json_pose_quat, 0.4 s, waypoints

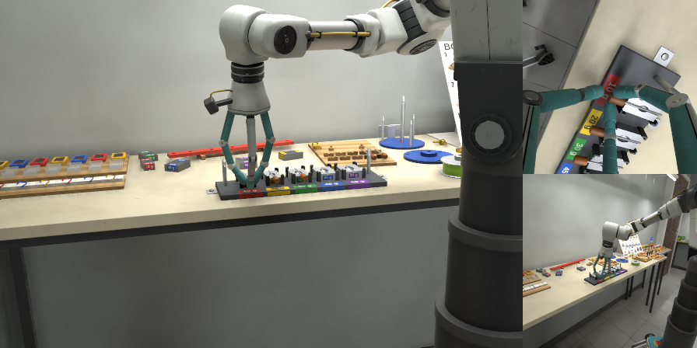R 500 -104 38, 14 -13 -98, 71 -68 19, 13, tips 0 -15 200, 10 5 201, -10 6 202. Base. Camera -183 697 342, 61 -75 -27, -78 -63 -3
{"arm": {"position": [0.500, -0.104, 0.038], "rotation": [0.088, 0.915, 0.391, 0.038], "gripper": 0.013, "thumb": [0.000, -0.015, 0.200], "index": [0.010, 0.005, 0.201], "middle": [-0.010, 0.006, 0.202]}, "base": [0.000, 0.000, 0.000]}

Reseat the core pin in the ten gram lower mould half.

{"arm": {"position": [0.500, -0.105, 0.034], "gripper": 0.000, "index": [0.001, 0.005, 0.199], "middle": [-0.002, 0.004, 0.199]}}
